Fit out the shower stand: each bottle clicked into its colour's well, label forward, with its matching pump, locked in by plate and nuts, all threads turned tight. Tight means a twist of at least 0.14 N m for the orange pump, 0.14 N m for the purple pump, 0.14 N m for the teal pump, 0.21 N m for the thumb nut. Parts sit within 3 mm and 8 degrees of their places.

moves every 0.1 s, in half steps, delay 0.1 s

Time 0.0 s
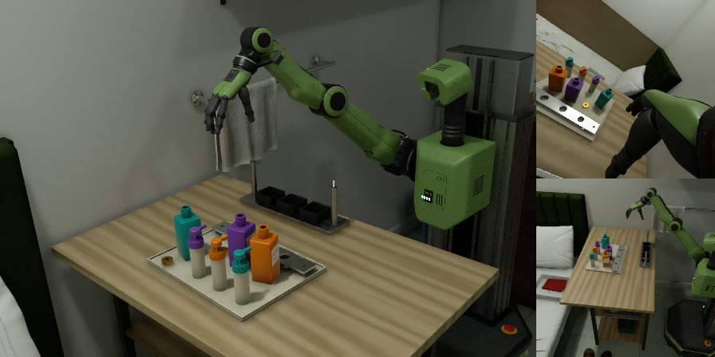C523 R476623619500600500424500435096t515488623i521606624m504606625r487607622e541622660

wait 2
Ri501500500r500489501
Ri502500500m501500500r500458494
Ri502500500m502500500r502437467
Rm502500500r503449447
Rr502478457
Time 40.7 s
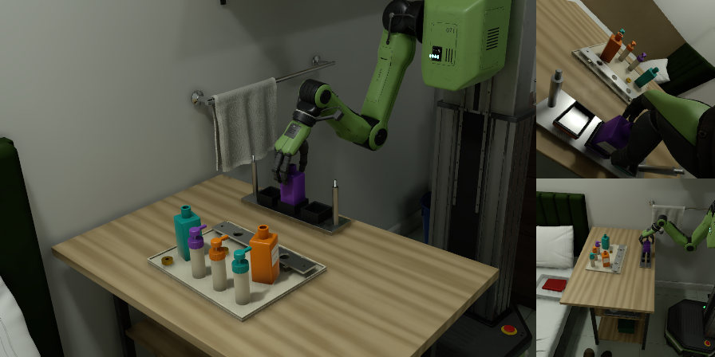C523 R512661621496599516429509430063t515508624i523585625m507586625r490540566e573653672

R480456519503512501500
R457458537505524502500
R432470557506536500500
R418484569507546497500
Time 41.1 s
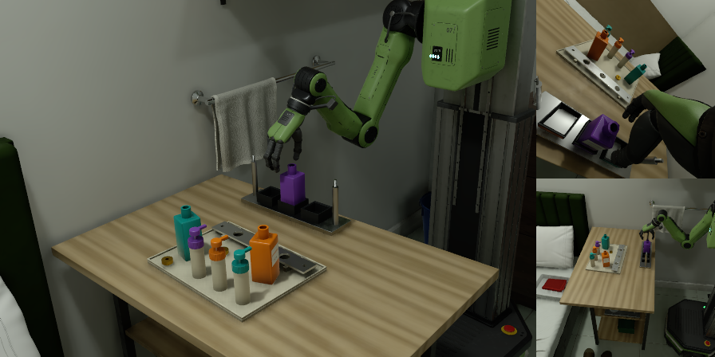C523 R507652626497598518422509438063t515508624i523585625m507586625r490540566e566650672

R413492578507554495500
R413496580505558496500
R417496583503562497500
R419496584500564496500
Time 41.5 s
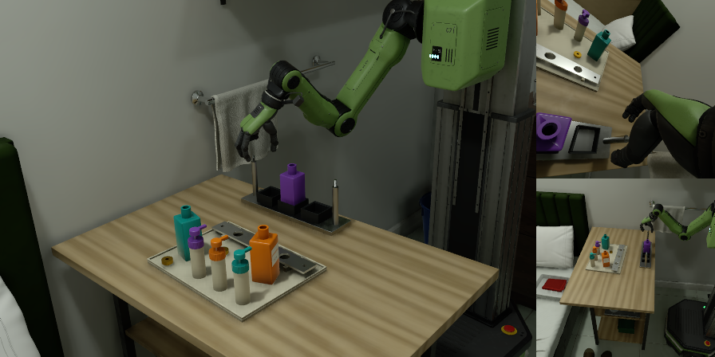C523 R489651642509597521405514473063t515508624i523585625m507586625r490540566e552643681

R432494577500562496500
R447494566500556494500
R465494548500544496500
R480494532499530498500
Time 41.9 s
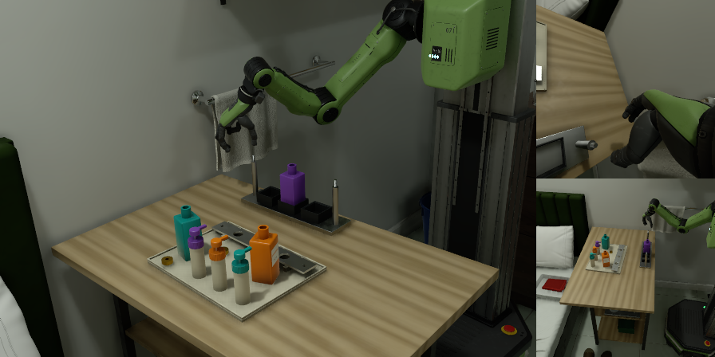C523 R477650656521597515403519515063t515508624i523585625m507586625r490540566e541634687

R493496516499514498500
hold
R501500502500500500500
hold
hold
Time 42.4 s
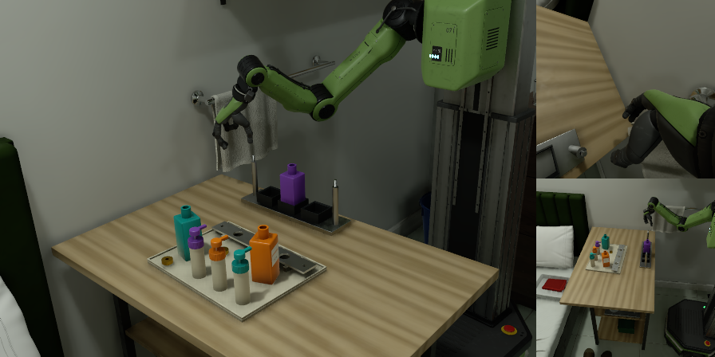C523 R475649659524596512405520525063t515508624i523585625m507586625r490540566e539632688

B500500505
B500500514
B500500525
R501500497 B500500535
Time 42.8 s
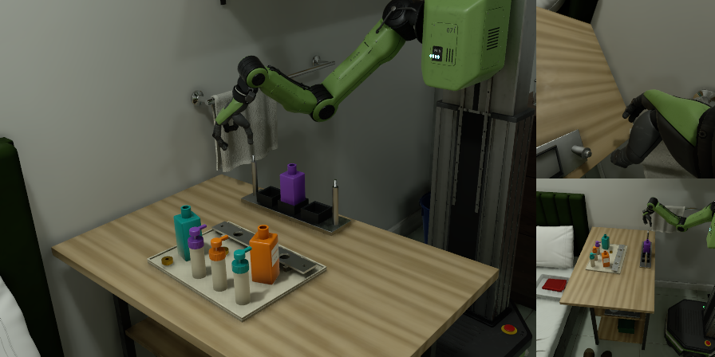C523 R475649656523596513405520522063t515508624i523585625m507586625r490540566e538632686

B500500544
R501498497 B500500553
B500500561
B500500568
